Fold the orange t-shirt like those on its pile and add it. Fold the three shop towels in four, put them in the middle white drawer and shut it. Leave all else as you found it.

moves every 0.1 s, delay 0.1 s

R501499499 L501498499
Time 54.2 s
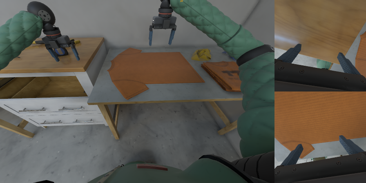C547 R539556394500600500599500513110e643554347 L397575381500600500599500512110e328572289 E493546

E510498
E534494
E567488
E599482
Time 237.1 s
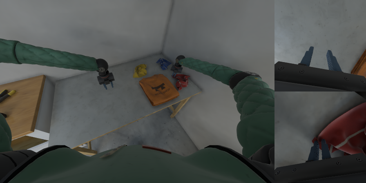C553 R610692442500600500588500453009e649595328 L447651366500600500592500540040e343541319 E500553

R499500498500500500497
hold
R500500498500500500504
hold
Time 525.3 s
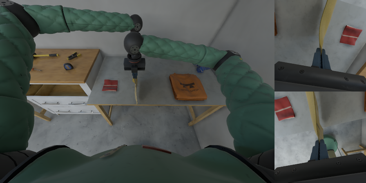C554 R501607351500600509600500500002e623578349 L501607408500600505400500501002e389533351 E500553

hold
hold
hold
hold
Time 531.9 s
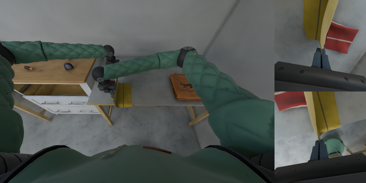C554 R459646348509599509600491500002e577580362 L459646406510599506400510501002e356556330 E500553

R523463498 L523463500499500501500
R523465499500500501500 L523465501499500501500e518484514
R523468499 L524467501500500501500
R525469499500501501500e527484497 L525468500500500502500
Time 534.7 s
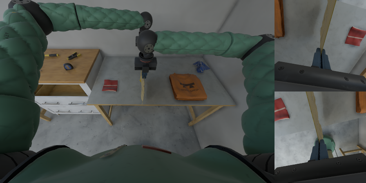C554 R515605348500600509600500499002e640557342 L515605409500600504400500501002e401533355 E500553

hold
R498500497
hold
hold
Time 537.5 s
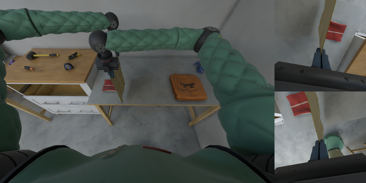C554 R466606350500600509600500499002e590556362 L467606410500600505400500501002e364535335 E500553

R499502497 L499502499
R499503497 L499503499
R499504498 L499504500
R499505498 L499504500
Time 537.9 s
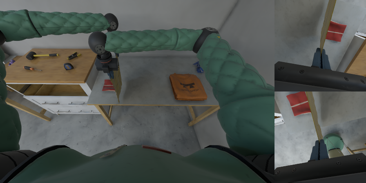C554 R465607350500600509600500499002e589557362 L466607410500600505400500501002e363535335 E500553

R502505497500500502500 L502505499501500501500
R506505497500500503500 L506505499501500503500e512500509
R512506498500500504500 L512506499500500504500
R517507498500500504500 L518506500500500504500
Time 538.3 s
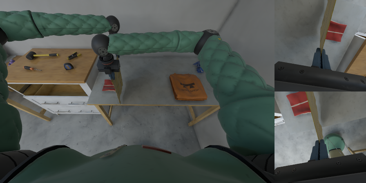C554 R467609350498600509600502499002e592559362 L467609410498600505400498501002e365535336 E500553

R521508497499500504500 L521508500501500504500
R521509498499500504500 L521508499501499504500
R520510497500500504500 L520509499500500504500
R519510497500500503500e527511491 L519510499500500504500
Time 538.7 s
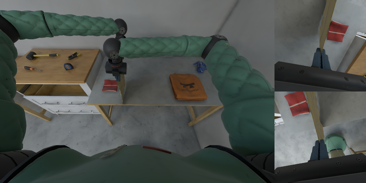C554 R475613350492599509600508499002e602564359 L475613410492600505400492500002e372535342 E500553

R520511498500500503500e528510490 L520511499501500503500
R521512498499500503500 L522511499501500503500e528505516
R523514497499500504500 L524512499500500503500e531505517
R524513498500500504500 L524511500500500504500
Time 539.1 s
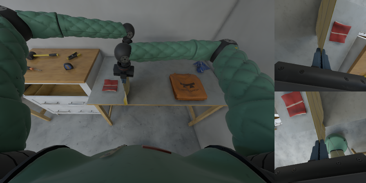C554 R484618350487599509599513499002e614567355 L484618410487599505401487501002e381536347 E500553

R522514498500500503500 L522514500
R520515498500500502500 L520514499501500503500
R518517497500500502500 L519515499
R518517497 L518516499
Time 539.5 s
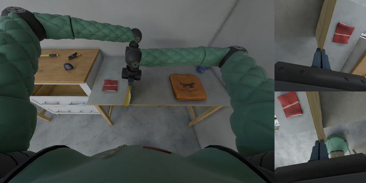C554 R493624350483598509599517499002e625572349 L493625410483598505402483501002e391538352 E500553

R517518498 L517517499
R516519498 L517518499
R516520498 L516518500e522514509
R515519498 L515517500e521513508
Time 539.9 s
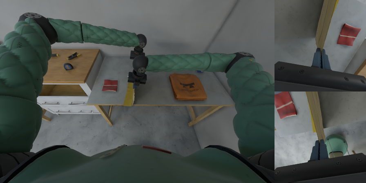C554 R501632350482598509598518499002e634577343 L501633410482598505402482501002e398543356 E500553

R513519497 L513517499e519515507
R511520497 L511519499
R510519498500500498500e507508493 L510517499500500499500
R508518498e504505495 L509516499500500498500
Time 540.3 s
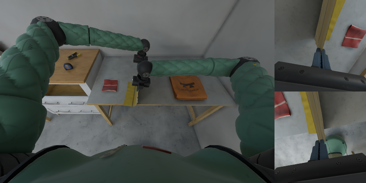C554 R506640349483598509598517499002e640581338 L506641410482598505402482501002e405546358 E500553

R507518498499500498500 L508516499501500497500
R507518498499500498500 L506517500501500497500
R506518498500500497500 L506516500500500497500
R506518497500500497500 L506517499500500498500
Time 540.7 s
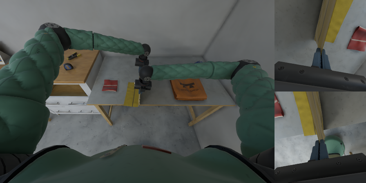C554 R510648350486599509599514499002e642583336 L511649410486599505401486501002e407552359 E500553

R505518498500500498500 L505516499500500498500
R504516498500500498500 L504514500500500498500
R501510498 L501508500501500498500
L499501499501500499500
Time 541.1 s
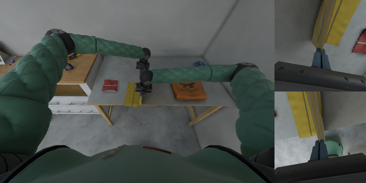C554 R513655349489599509599511499002e643587335 L513656410489599505401489501002e409558360 E500553

hold
hold
L499498500
hold
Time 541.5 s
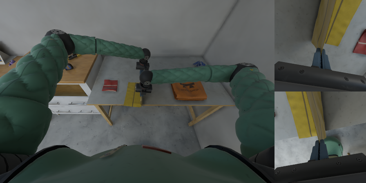C554 R513656349489599509599511499002e643587335 L513656410490599505401490501002e409559360 E500553

hold
hold
hold
hold
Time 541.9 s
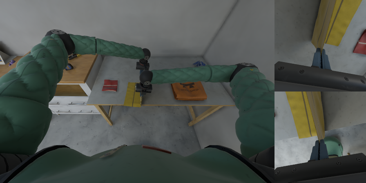C554 R513656349489599509599511499002e643587335 L513656410490599505401489501002e409559360 E500553

hold
hold
hold
hold
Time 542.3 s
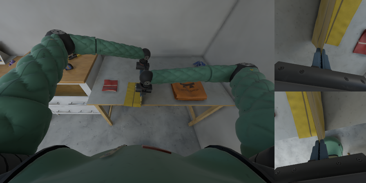C554 R513656349489599509599511499002e643587335 L513656410490599505401489501002e409559360 E500553

hold
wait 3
R492501498500500496500 L495499499500501496500
R485503498499501492500 L491500499500501492500
R481504498499502490500e464499524 L487502500500501490500e480511493
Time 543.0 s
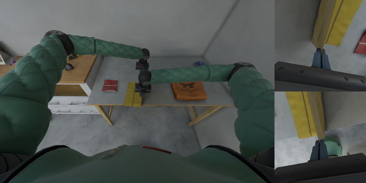C553 R511656350493599509600507499002e640587337 L512657410493600505400493502002e406559359 E500553

R481504498500502490500 L488503499500502491500
R483504498500502490500 L489503499500502490500
R484505498499502490500 L490504499500502490500
R483506498499501490500 L489505499500502489500
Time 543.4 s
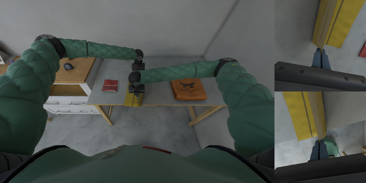C554 R505658349508599508600493496002e626586346 L508658410508600505400507504002e397562355 E500553

R483508499500501489500 L488507499500502489500
R483509499499502488500 L487508500499501489500
R483510499499502489500 L488508500499501489500
R484511499499501489500 L487510500500501488500
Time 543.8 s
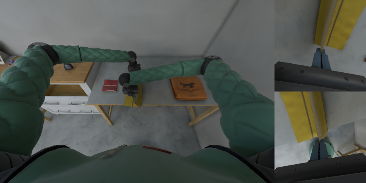C554 R498662350524597507597477494002e610587353 L503662410523597503403523506002e386569350 E500553

R485512498499501489500e460501511 L488510500500501488500
R484513498499501489500e456494512 L488512500499502489500
R484514499499501489500e453486513 L489513500499502489500
R485515499499501489500e452483512 L488514501500501489500
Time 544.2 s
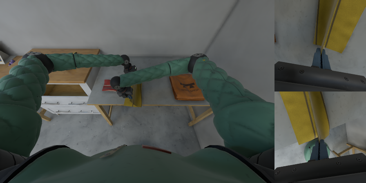C554 R491668350539592505592461492002e594587357 L498668410539592501408539508002e376578344 E500553

R486515499499501489500e451484510 L489515501500500489500
R488515499499501490500e454483508 L490515500499501490500
R490515498499501491500e456487505 L492515499499501491500
R491515499500501492500e463499501 L493513500500500492500
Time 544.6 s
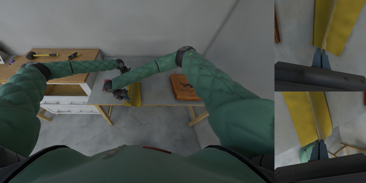C554 R486674351553585503585447492002e575579362 L493674410553585499415552509002e370587337 E500553

R492515499500500493500e470510498 L494513500500500493500
R493515499499500494500e474513497 L495513500500500493500
R493515498499500494500 L495514500499500493500
R494515498499500493500 L495513500499500493500
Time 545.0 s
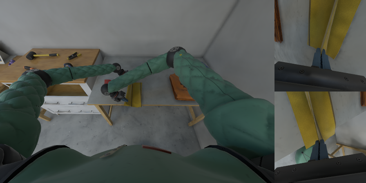C554 R483681351561579502579439492002e562580362 L490681411561579499421561508002e367595332 E500553

R496513498500500493500 L496513500500499494500
R497507498 L499507500500499496500
R499503498500500499500 L501501499
hold
